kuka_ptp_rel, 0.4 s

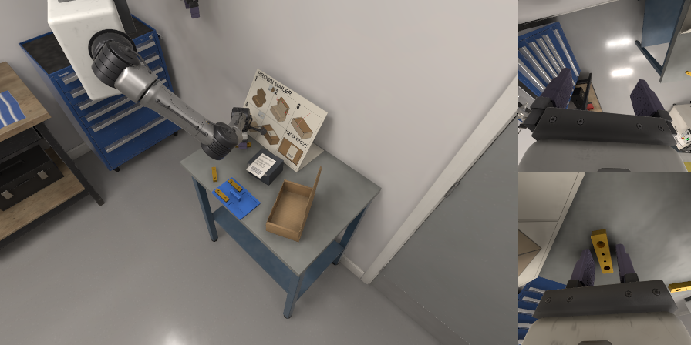R joints 41 30 -85 84 48 -67 82, 427 -151 870, 0 0 -100, -36 -93 0, 36. L joints 63 75 -59 124 88 -98 46, 400 378 1274, 0 0 -100, 0 -100 0, 94. Torso joints 585. Base. Camera 116 -1109 1949, 23 56 -79, 92 -39 -1

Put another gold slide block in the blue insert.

R: PTP_REL {A1 -0.16, A2 0.03, A3 0.15, A4 -0.18, A5 0.08, A6 0.56, A7 -0.31}
R: GRIP(9.9)
